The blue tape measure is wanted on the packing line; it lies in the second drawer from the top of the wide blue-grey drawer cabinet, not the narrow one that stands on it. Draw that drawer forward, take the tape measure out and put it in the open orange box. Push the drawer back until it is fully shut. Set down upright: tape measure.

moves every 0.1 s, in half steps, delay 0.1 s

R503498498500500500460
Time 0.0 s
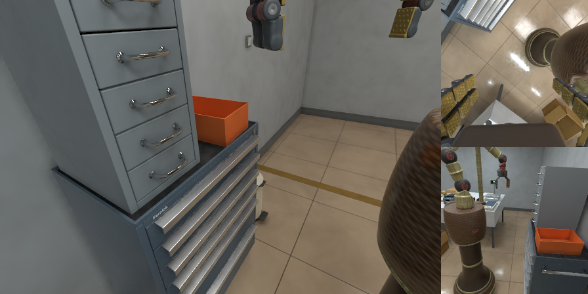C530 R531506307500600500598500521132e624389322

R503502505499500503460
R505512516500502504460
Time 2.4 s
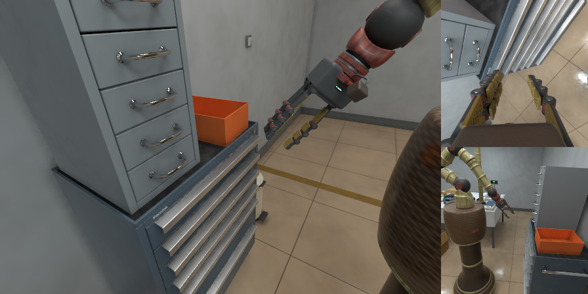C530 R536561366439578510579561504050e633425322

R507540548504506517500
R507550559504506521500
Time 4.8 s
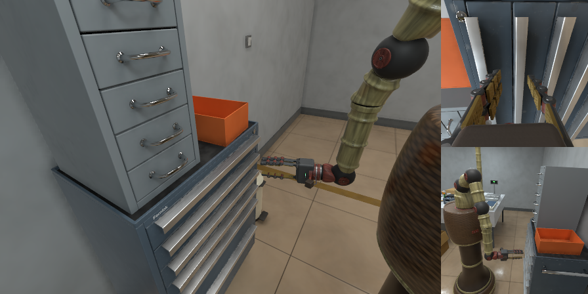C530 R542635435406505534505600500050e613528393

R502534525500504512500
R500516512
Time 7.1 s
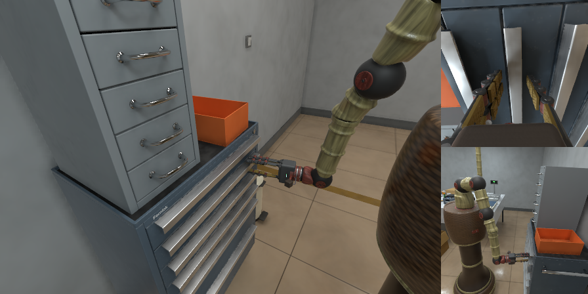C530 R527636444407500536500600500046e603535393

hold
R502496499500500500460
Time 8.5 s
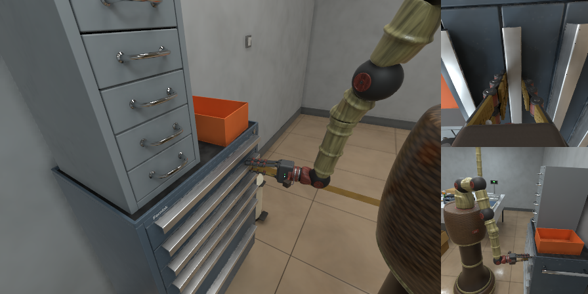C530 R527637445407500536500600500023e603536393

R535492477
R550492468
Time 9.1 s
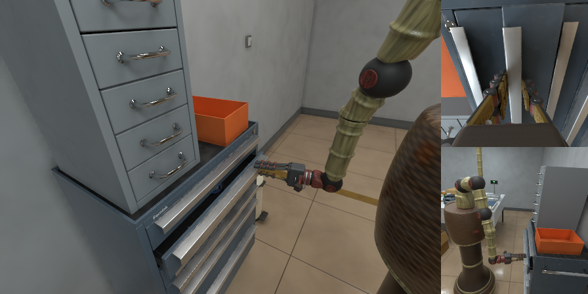C530 R540637436407499536499600501022e612534392

R589494443
R593494441
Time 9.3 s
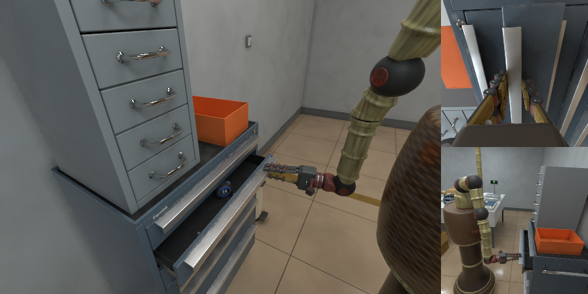C530 R551637429406499535499600501023e619533392

R596494438
R598494437
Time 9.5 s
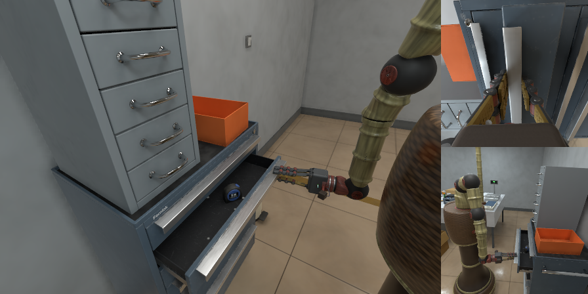C530 R557637424406499535499600501023e626533391

R599494439
R597496440
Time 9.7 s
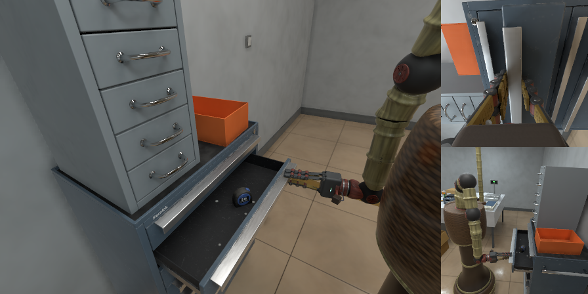C530 R567637418406499535499600501023e635532390

R595496441e596498491
R594496442
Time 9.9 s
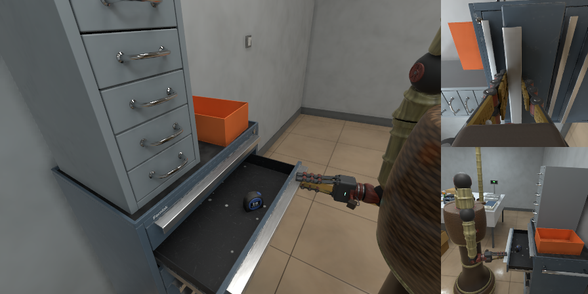C530 R579636410406499534499600501022e645533388

R590496444
R585496448
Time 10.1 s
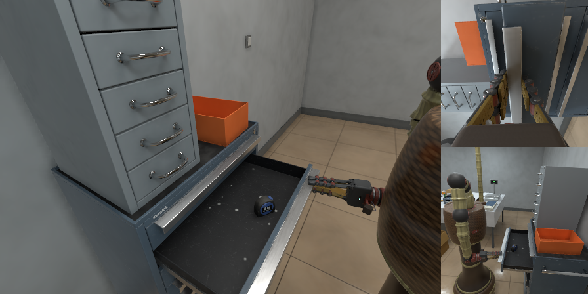C530 R586636406406499534499600501022e655533385

R573496455
R562496463
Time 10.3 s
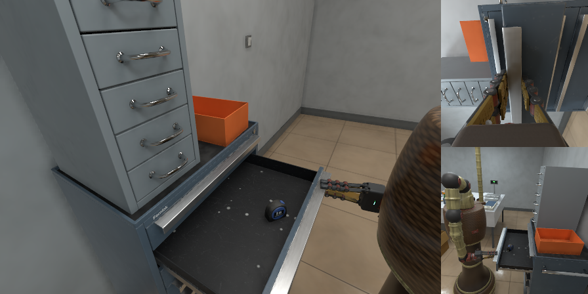C530 R594636400406499534499600501022e664533381

R543496475
R530496483
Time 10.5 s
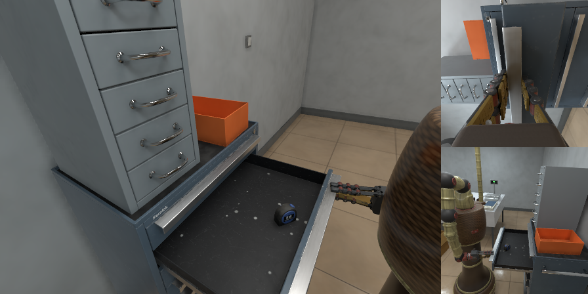C530 R600636397406498535499600501022e670533377

R515496493
hold
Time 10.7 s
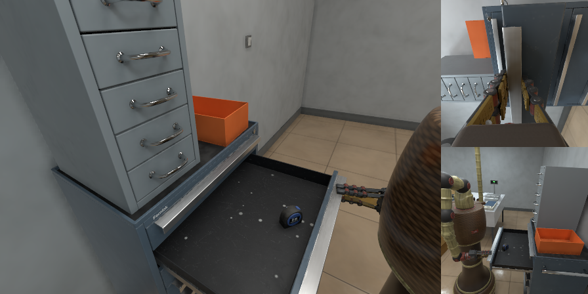C530 R602636395406498535498600501022e671533376

hold
R503496501498504497527
hold
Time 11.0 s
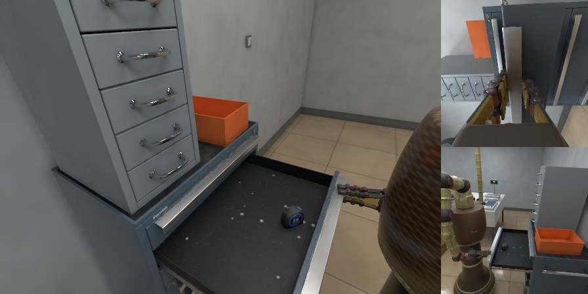C530 R602636395406498535498600501022e671533376

hold
hold
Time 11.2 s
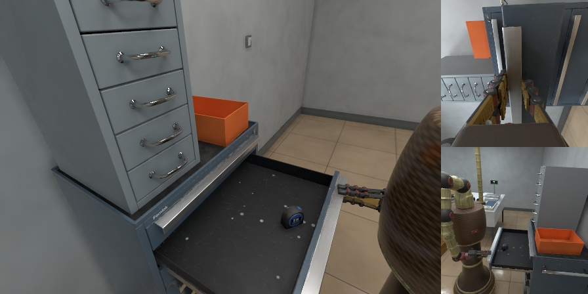C530 R602636395406498535499600501022e671533376

hold
hold
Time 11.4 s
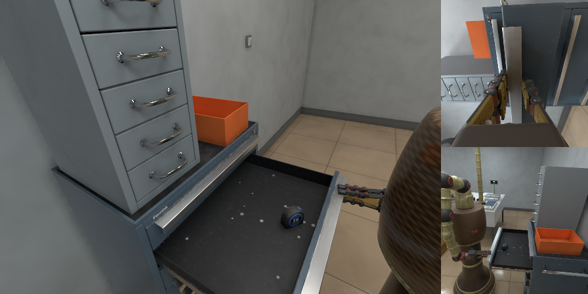C530 R602636395407499536499600501026e672533376

hold
hold
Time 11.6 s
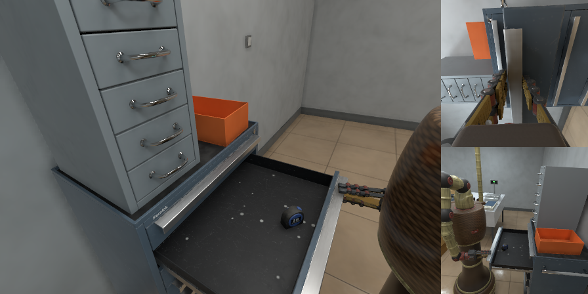C530 R603636395407500536500600500040e672532376

hold
hold
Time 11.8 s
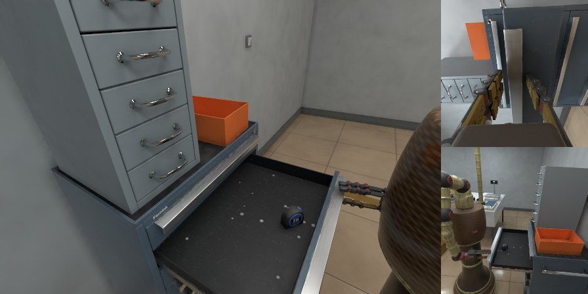C530 R603636395407500536500600500050e672532376

R501498497
R512498492
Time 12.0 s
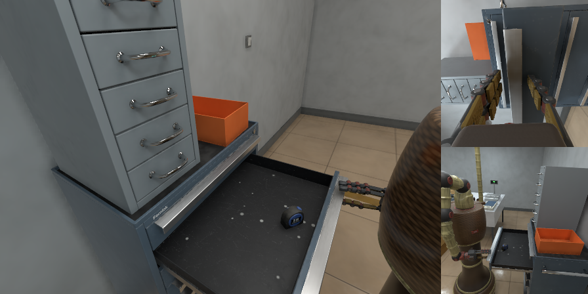C530 R603636395407500536500600500050e672532376

R526494488502498499500
R539484482505494497500
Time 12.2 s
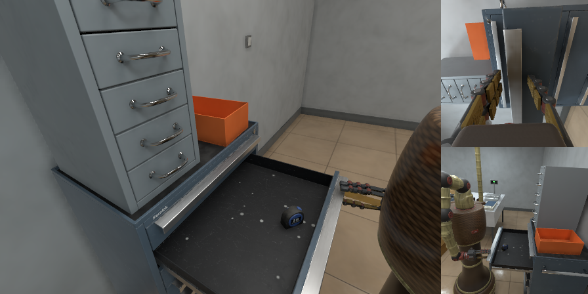C530 R605636394407500536500600500050e674532374

R543474482509490492500
R527460487516482488500
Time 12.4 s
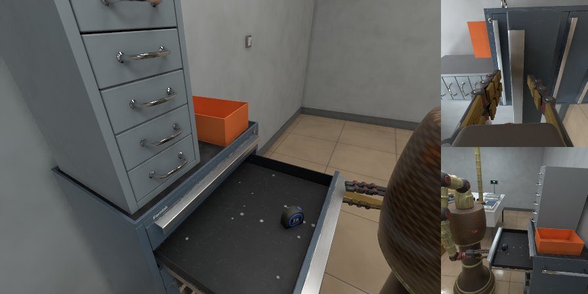C530 R609634393406501534502600503050e678529373

R504448495521476484500
R489440502526472481500
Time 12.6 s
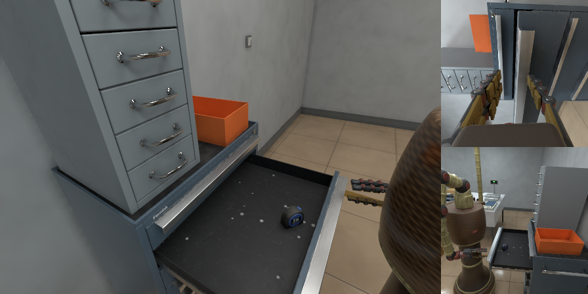C530 R610628392403505525508599512050e678522375

R487440501525470479500
R491440501526470481500
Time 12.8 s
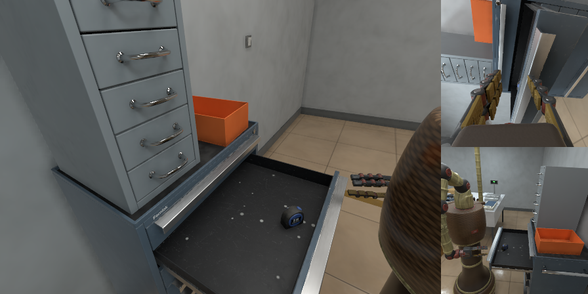C530 R609622393402511515514597522050e676512378

R493440500526472481500
R489444502526472481500
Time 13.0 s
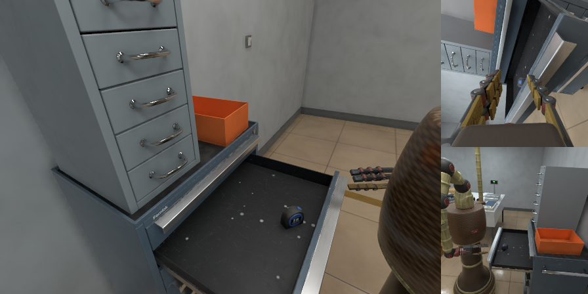C530 R609618393402515509517594529050e673503380

R485448503526472481500
R479456504524472482500
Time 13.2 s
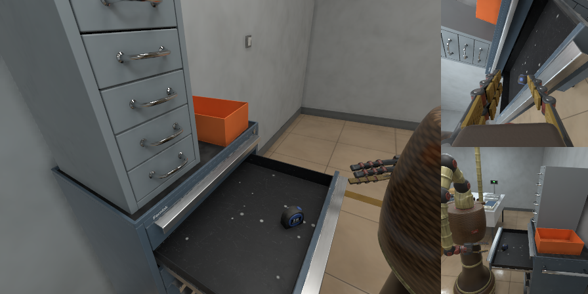C530 R608613394402522501521590539050e669494382

R475460502524472482503
R469466503524472482500
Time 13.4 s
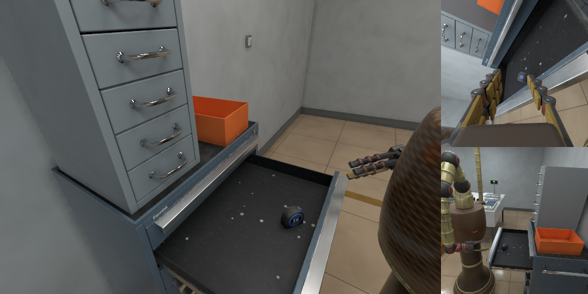C530 R605609394404529494522585548050e664486383

R464472504526472481500
R458480505526472481500
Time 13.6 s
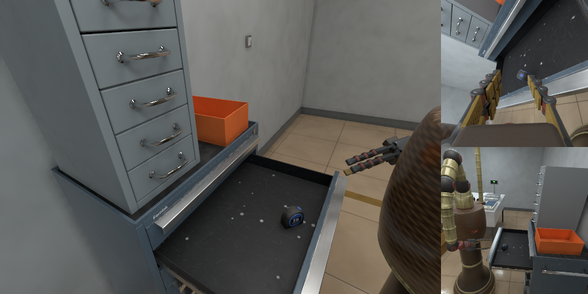C530 R602607395407536488523578558053e658479384

R455484508524472482500
R451492505524472482500
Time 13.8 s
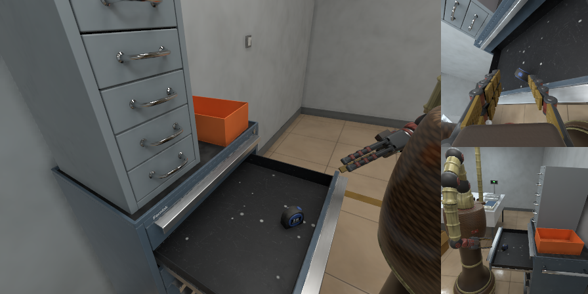C530 R597605395412543482522572566053e651473384

R448496507526472481500
R447500503526472481500
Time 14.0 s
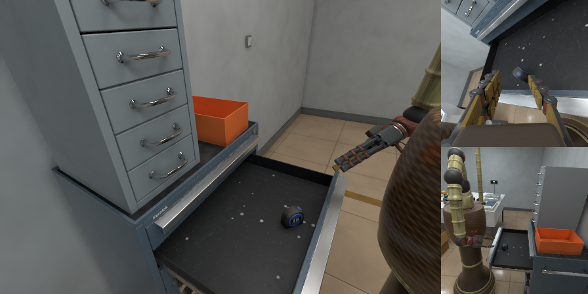C530 R592605396417551478519564574053e645469384

R448502500526474481500
R451508494524474482500
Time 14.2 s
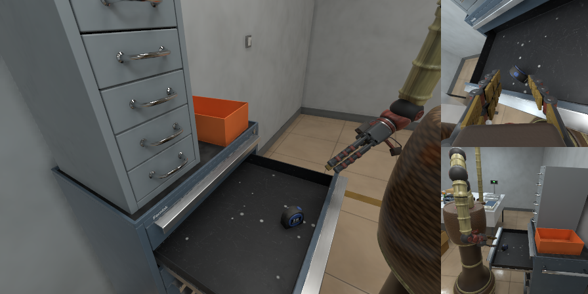C530 R587606396423558475516556581053e638465384

R453510490524474482500
R455512486524472482500
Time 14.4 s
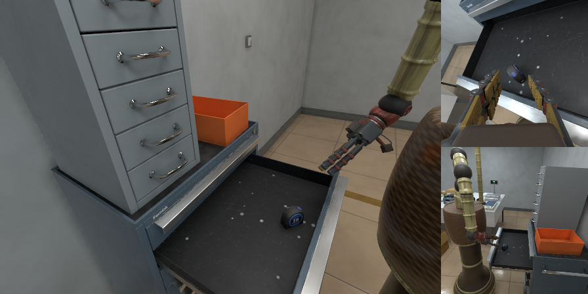C530 R581607395431567473510546588053e631462383

R458514482526474481500
R459518477526474481500
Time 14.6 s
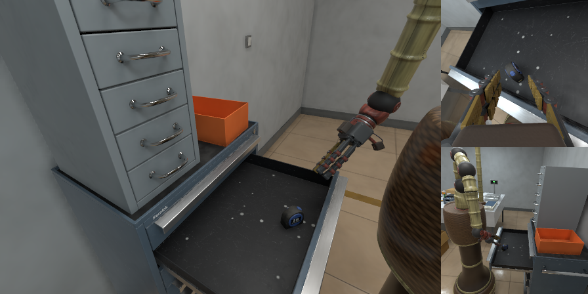C530 R577609394437572472505540592053e625459381

R460520471526474481500
R462522470526472481500
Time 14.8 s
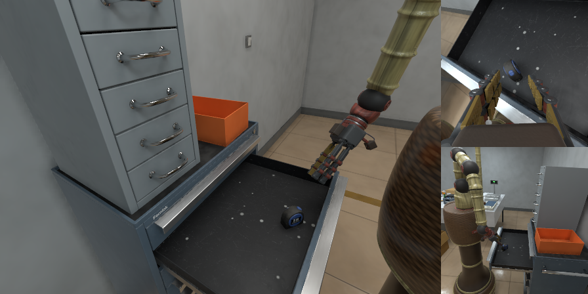C530 R573611391444579474499531595053e619457378

R463524469526472481500
R465524468524472482500
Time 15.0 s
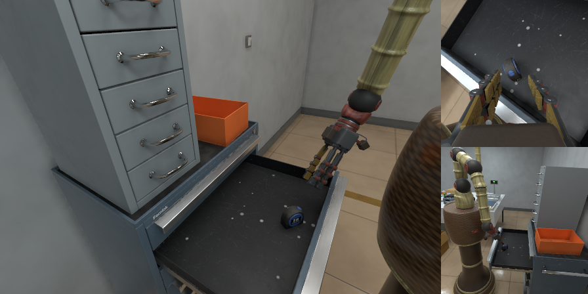C530 R569614388453585476491523597053e613455375

R465524468524474482500
R465524468526474481500
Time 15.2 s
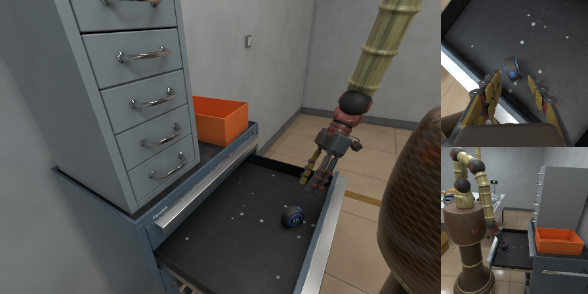C530 R564617385463591480482514597053e607455372

R464524466526474481500
R466520469522476483500
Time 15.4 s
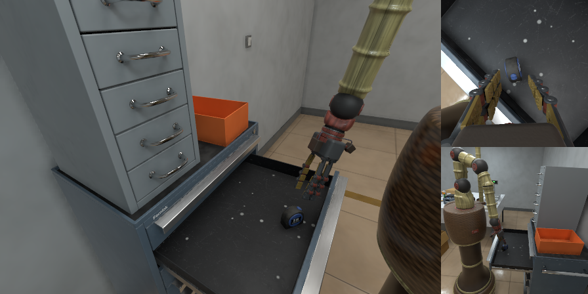C530 R562620382469594484475508597053e601454368

R471518473519478485500
R481512481515484490500
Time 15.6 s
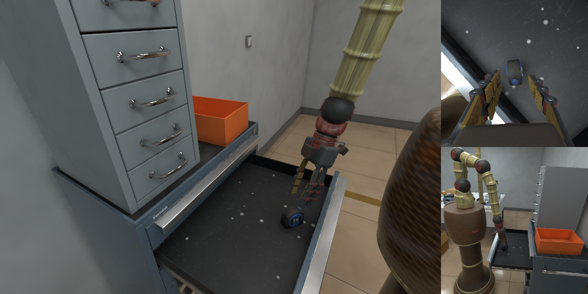C530 R558622380475596488468503595053e595455365

R489506486510490494500
R496500493
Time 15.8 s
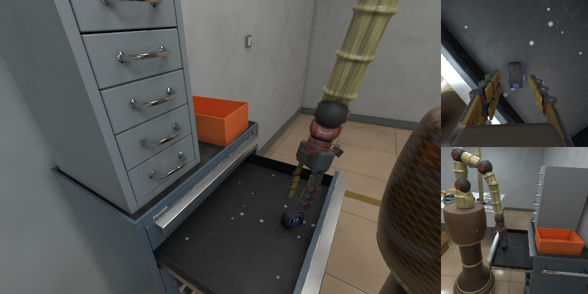C530 R556623378479597492464500593053e593455363

hold
hold
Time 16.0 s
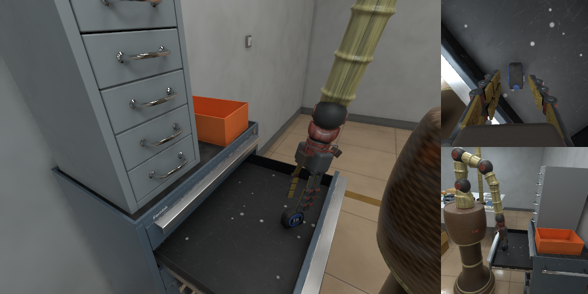C530 R556623378479597492464500593053e592455363

hold
R502498499500498500500
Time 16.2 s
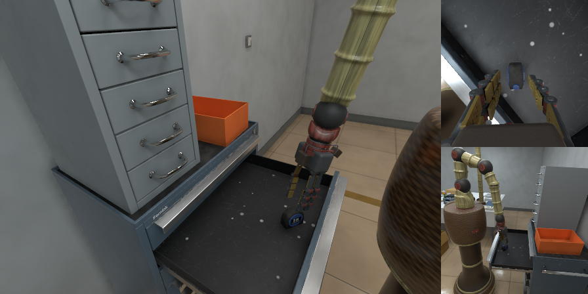C530 R556623378479597492464500593053e592455363

hold
hold
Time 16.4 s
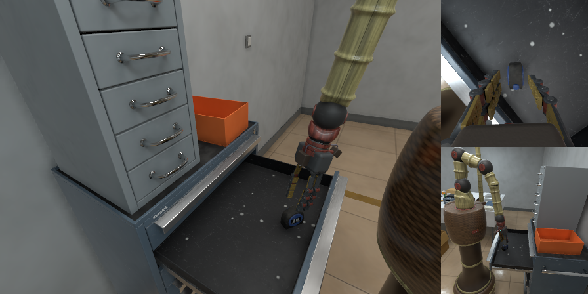C530 R556623378479597491463500593053e592455363

hold
R503496498
R503498498500500500495
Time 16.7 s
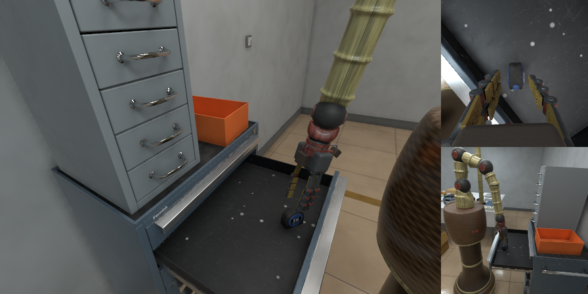C530 R556623378479597491463500593053e592455363

R502508499
R502524499e484524515
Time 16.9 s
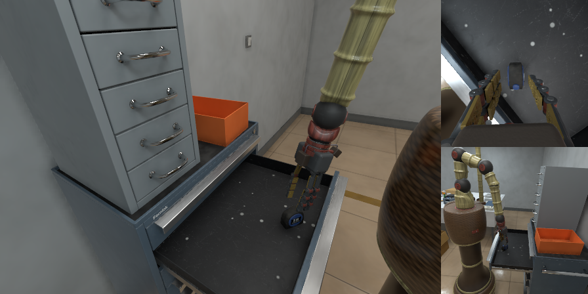C530 R556624378479597491463500593053e592456364

R501544502
R501560502
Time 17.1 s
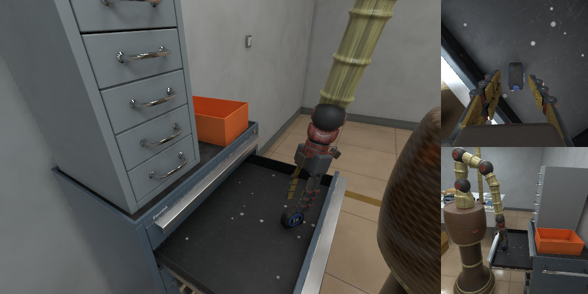C530 R556627378479597491463501593049e590459365

R503560501
R503552498501502502500
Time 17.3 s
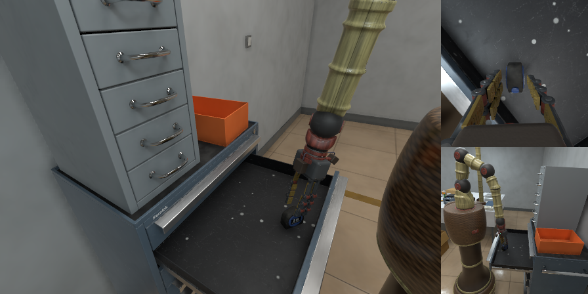C530 R556633379480597491463501593048e589466367

R503540498
R503530498
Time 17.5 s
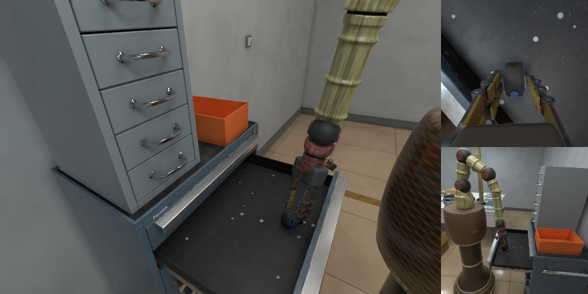C530 R556639379479597491464501593048e588470368

R502514499
R502504499
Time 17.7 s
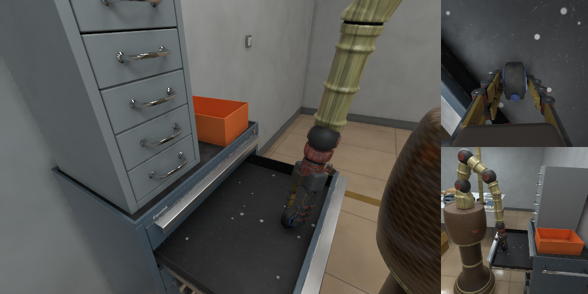C530 R556642379479597491464501593048e587472368

hold
R503496498500500500460
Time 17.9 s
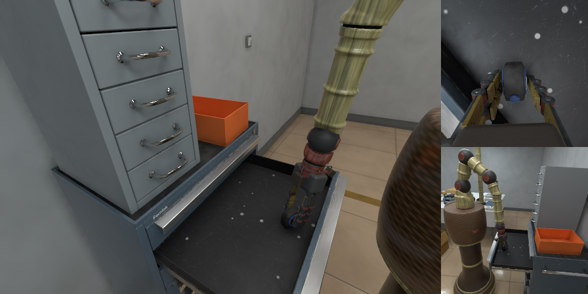C530 R556642379479597491464500593048e587472368

R502496499500500500460
R502496499501500502460
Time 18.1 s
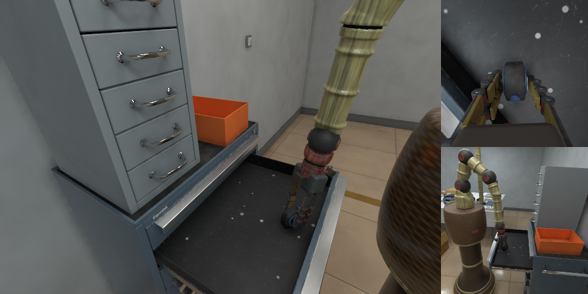C530 R556642379479597491464500593048e587472368

hold
hold
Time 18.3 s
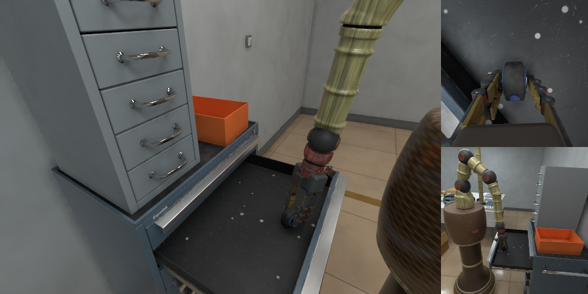C530 R556642379479597492464500593042e588472368

R502496499500500500460
R502498499500500500466
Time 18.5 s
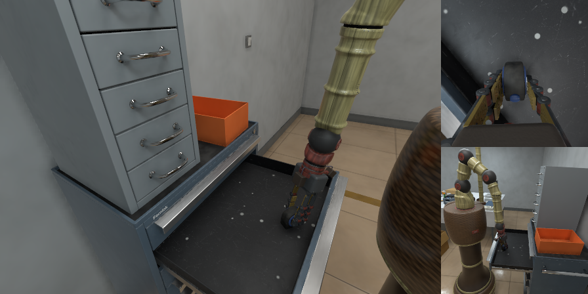C530 R556642379479597492464500593032e587472368

hold
hold
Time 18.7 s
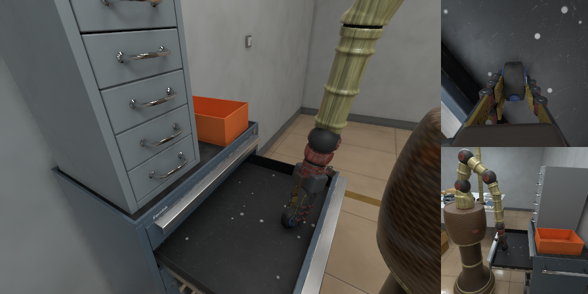C530 R556642379479597492464500593031e587472368

hold
hold
